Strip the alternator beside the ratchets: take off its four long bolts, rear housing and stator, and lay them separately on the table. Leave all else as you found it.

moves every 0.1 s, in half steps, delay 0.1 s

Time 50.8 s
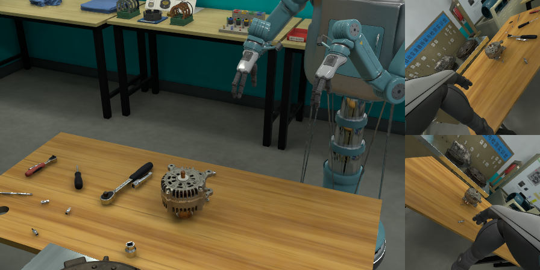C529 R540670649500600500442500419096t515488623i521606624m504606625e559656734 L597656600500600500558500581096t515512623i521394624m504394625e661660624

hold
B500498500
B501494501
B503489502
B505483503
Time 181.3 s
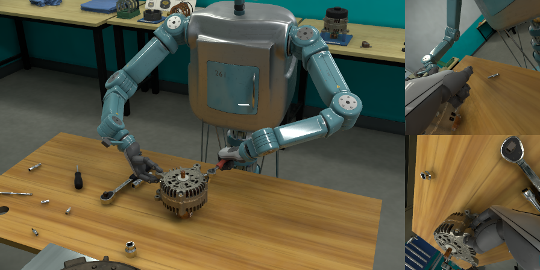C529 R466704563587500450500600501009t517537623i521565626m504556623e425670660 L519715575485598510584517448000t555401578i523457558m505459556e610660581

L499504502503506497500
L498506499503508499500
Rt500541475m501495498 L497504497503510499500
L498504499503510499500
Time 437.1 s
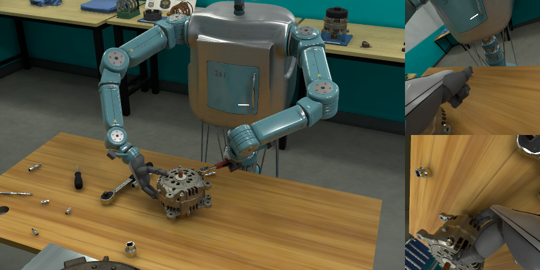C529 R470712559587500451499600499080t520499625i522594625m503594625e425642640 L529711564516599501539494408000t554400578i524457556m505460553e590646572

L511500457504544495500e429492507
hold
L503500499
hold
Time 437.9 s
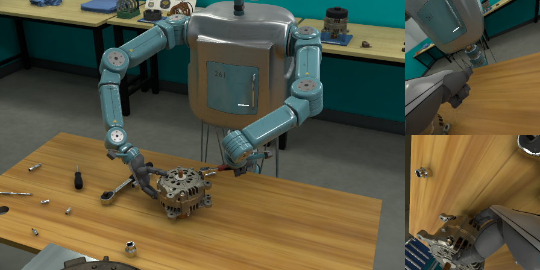C529 R470712559587500451499600499080t520499625i522594625m503594625e425642640 L531711559517598498522494403000t554400578i524457556m505460553e579644573

L459504582498412499500e580506499
L438502584501402498500e563500502
L423504575501398498500e537496501
L414506555500402500500e507494499
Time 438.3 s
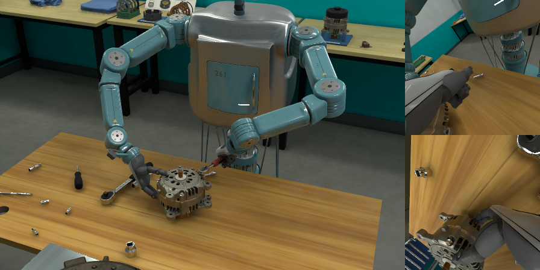C529 R470712559587500451499600499080t520499625i522594625m503594625e425642640 L521711576516599506576492435000t554400578i524457556m505460553e595645572

L416506537500412500500e482488496
R509502495m500481498 L420506521500422500500e463486494
L423508509500428500500
L432508500500438500500
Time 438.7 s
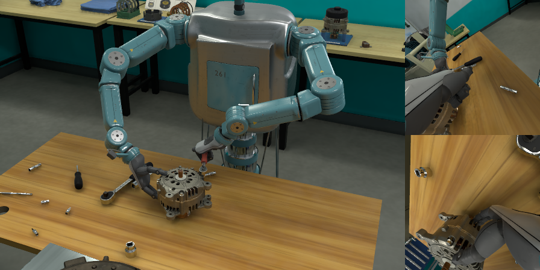C529 R470712559587500451499600499080t520499625i521594625m503594625e425642640 L504711584509599513599492492000t554400578i524457556m505460553e593642572

L479508497501482498500
Rm500482498 L536506499503534499500
L571506493503566497500
L581504481503578497500e543520506
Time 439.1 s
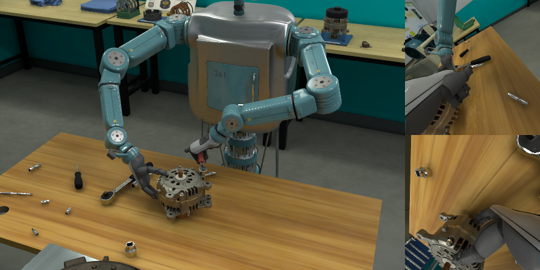C529 R470712559587500451499600499080t520499625i521594625m503594625e425642640 L503711584508599513600493495000t554400578i524457556m505460553e591641571

L581504471505584498500e529534509
L587504453505594498500e506526507
L583504437505600498500e475510502
L573504421505604498500e440502497
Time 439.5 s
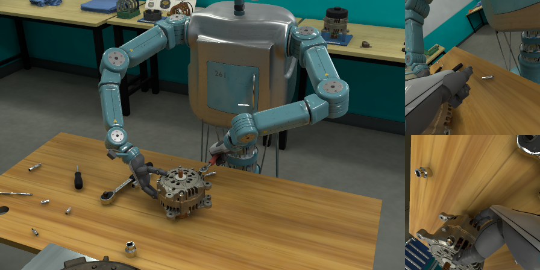C529 R470712559587500451499600499080t520499625i521594625m502594625e424642640 L521711577515599507578493438000t554400578i524457556m505460553e597645573

L556502414506600496500e411498497
L538502416506588496500e398496502
L517504442503560497500e416496506
L500502496502506496500e484500502
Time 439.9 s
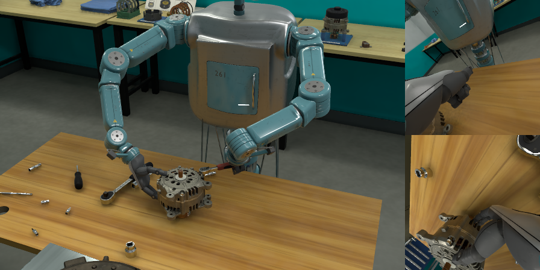C529 R470712559587500451499600499080t520499625i521594625m503594625e425642640 L531711560516599499525495403000t554400578i524457556m505460553e584645572

L483504547499454497500e550504496
L466504577497420497500e579504496
L445504583497404497500
L428506577499400497500
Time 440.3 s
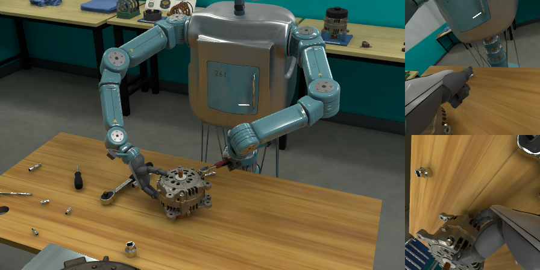C529 R470712559587500451499600499080t520499625i521594625m503594625e425642640 L527711570516599503557493418000t554400578i524457556m505460553e590645572

L419506562501402498500
L417506544501410498500e490490498
L418508527500418500500e468484494
L419508514500424500500
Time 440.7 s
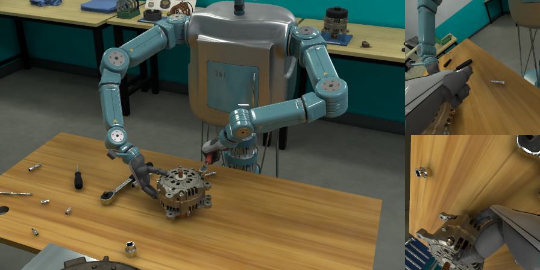C529 R470712559587500451499600499080t520499625i521594625m502594625e424642640 L510711582511599511596492473000t554400578i524457556m505460553e596644572

L424508503501430498500
L459508499501462498500
L514508498501514498500
L562508495503556499500
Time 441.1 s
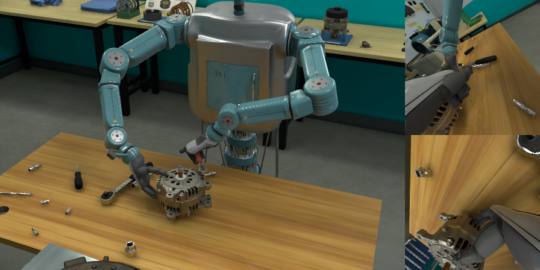C529 R470712559587500451499600499080t520499625i521594625m502594625e425642640 L498711584506599514599493509000t554400578i524457556m505460553e588643572

L579508485503574499500
L581506475503580497500e532526508
L584504459504590495500e514532508
L585504442506598496500e487520505
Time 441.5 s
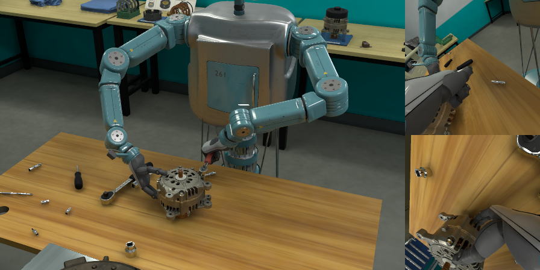C529 R470712559587500451499600499080t520499625i521594625m502594625e425642640 L514711581512599509591492459000t554400578i524457556m505460553e597644572

L577504425507604499500e454504499
L563504414505604498500e421494495
L545502415506592496500
L527502426504576495500
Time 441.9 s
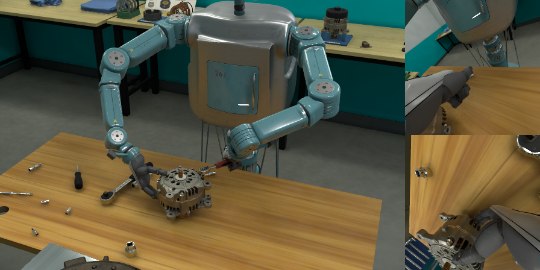C529 R470712559587500451499600499080t520499625i521594625m502594625e425642640 L529711565516599501542494409000t554400578i524457556m505460553e591646572

L508502473502528496500
L492500527500474496500
L474502567499432497500
L452502583499408497500e577506500
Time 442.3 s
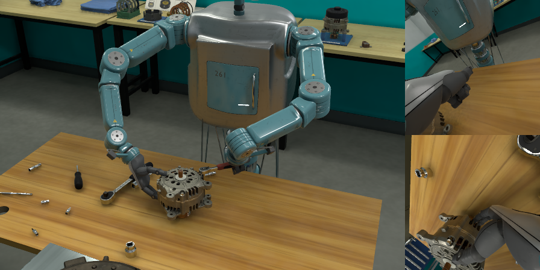C529 R470712559587500451499600499080t520499625i521594625m502594625e425642640 L530711563517599500536494407000t554400578i524457556m505460553e584646572

L434502582499400497500e558500502
L419504569499398497500e530496501
L413506551500404500500e503494499
L413506533500412500500
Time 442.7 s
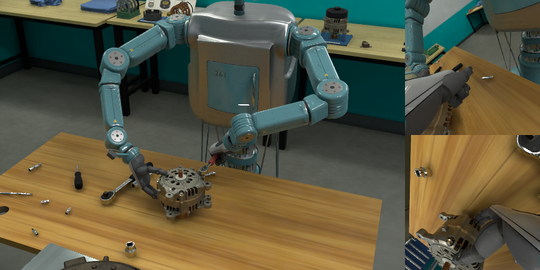C529 R470712559587500451499600499080t520499625i521594625m502594625e425642640 L516711580514599509588492453000t554400578i524457556m505460553e597646573

L417506518501420498500
L423508505501428498500
L444508497500448500500
L499506497501498498500
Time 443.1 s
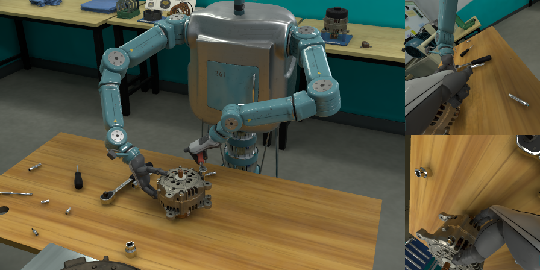C529 R470712559587500451499600499080t520499625i521594625m502594625e425642640 L499711584506599514599493507000t554400578i524457556m505460553e591644572

L550508496501546498500
L576506488503572499500
L580504479503578497500e534518507
L584504465503586497500e518528508
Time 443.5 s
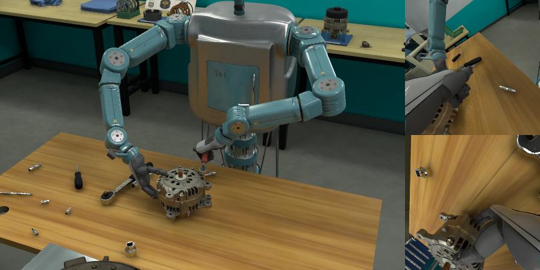C529 R470712559587500451499600499080t520499625i521594625m502594625e425642640 L508711583510599512597493477000t554400578i524457556m505460553e594643572

L587504447505596498500
L583500428506604496500
L569500415506606496500
L549502415505596498500
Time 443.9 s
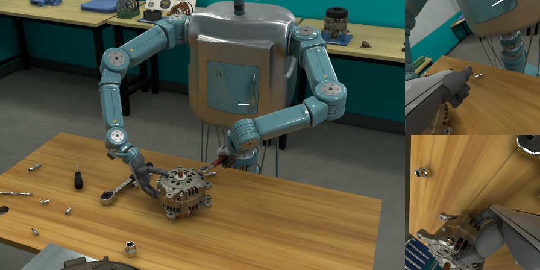C529 R470712559587500451499600499080t520499625i521594625m502594625e425642640 L526711571516599504561493421000t554400578i524457556m505460553e596647573

L531500422505582498500
hold
L497500512502490496500e505496498
L480502559499442497500e562502495
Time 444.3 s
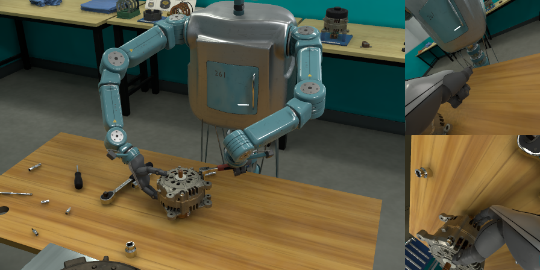C529 R470712559587500451499600499080t520499625i521594625m502594625e425642640 L531711559516599499523495403000t554400578i524457556m505460553e581646573

L459502580499414497500e580506499
L441502583499402497500e566508504
L426502572499400497500e540504503
L417502557501404498500e511498500
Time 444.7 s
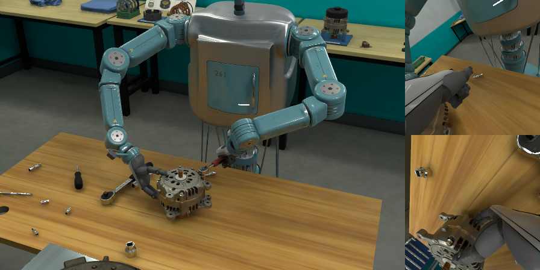C529 R470712559587500451499600499080t520499625i521594625m502594625e425642640 L522711576515599506575492434000t554400578i524457556m505460553e595647573

L415504538500410500500e486492496
L413506522500416500500
L419506510500424500500
L433506498500438500500
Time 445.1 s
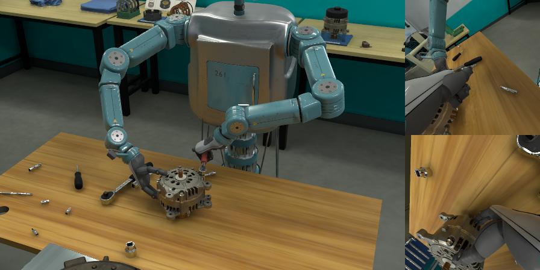C529 R470712559587500451499600499080t520499625i521594625m502594625e425642640 L503711584509599513599492493000t554400578i524457556m505460553e594645572

L484506497501484498500
L537504497503534499500
L572504491503566497500
L581502481503578497500
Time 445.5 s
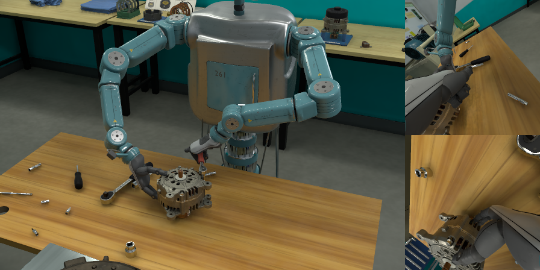C529 R470712559587500451499600499080t520499625i521594625m502594625e425642640 L503711584508599513600493495000t554400578i524457556m505460553e592645572

L587502467505588498500
L588502450505596498500
L583500432505602498500
L571502420507604499500e436496495
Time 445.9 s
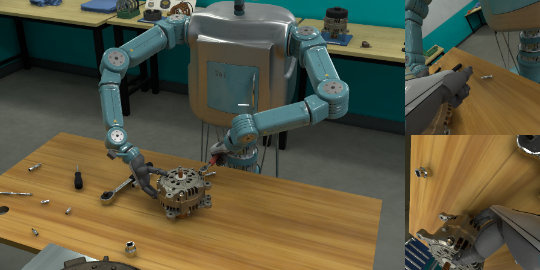C529 R470712559587500451499600499080t520499625i521594625m502594625e424642640 L521711576515599506577492437000t554400578i524457556m505460553e598646573

L555500413508600497500e411490497
L537500418506586496500e396486502
L519502438503564497500e408490505
L508500467503534497500
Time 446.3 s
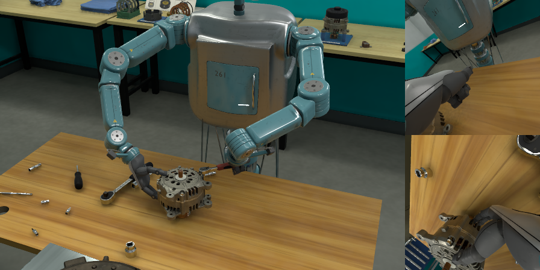C529 R470712559587500451499600499080t520499625i521594625m502594625e425642640 L531711559516599499523495403000t554400578i524457556m505460553e583645572

L503500488502512496500
L503500499
hold
hold
